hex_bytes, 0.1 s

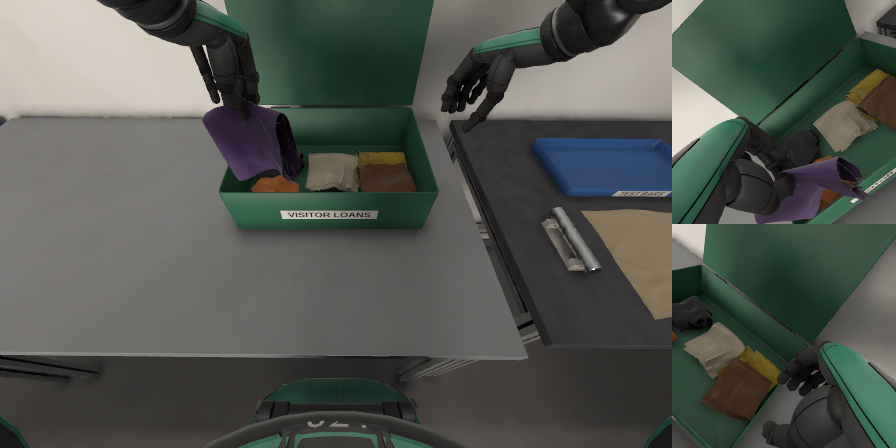R 204 233 397, -25 97 -7, -26 0 97, 43, tips 15 18 125, 21 76 126, 4 76 125, -13 77 122, -27 78 109. L -127 194 342, 2 100 0, -12 0 -99, 0, tips 14 -42 122, 21 -56 125, 5 -56 125, -13 -52 122, -28 -54 109. Base. Head 0 46. Camera 473, 0 81 59, 100 0 0

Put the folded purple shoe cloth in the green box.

8008008008008008008BE80080080080080080080080080080080080080080080081F7E8803800800800FFF800800800800800800800800800800800800800800800800800800800800
